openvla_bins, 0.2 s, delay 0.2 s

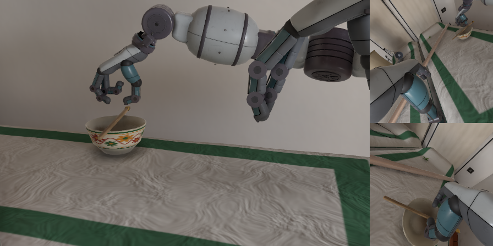R -186 -53 1082, 0 95 31, -98 -6 18, 20, tips 24 30 134, 25 86 135, 9 54 92. L 168 -19 476, 0 96 27, 96 7 -28, 119, tips 22 14 152, 30 -130 154, 6 -130 154. Camera 375, 0 -96 -27

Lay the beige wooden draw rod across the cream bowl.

146 114 117 128 128 128 46 128 128 128 128 128 128 128 128 128 128 128 128 128 128 128 255 128 128 128 128 128 128 128 128 128
